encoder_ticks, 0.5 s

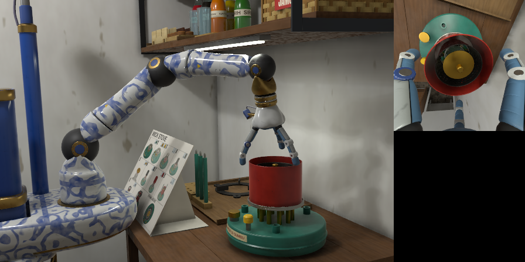R joints 10 46 -53 65 45 82 -38, 545 -319 247, 16 5 -99, 93 -34 14, 142, tips 0 -86 144, 76 44 143, -76 44 143. Torso joints 532. Base. Camera -107 -1376 500, 37 92 -14, 93 -38 -3
2161,2566,1442,2782,2556,2986,1616,142,0,-86,144,76,44,143,-76,44,143,532,0,0,2048

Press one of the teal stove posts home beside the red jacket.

2017,2406,1424,3037,2502,2825,1470,123,0,-74,146,58,33,147,-57,33,146,532,0,0,2048
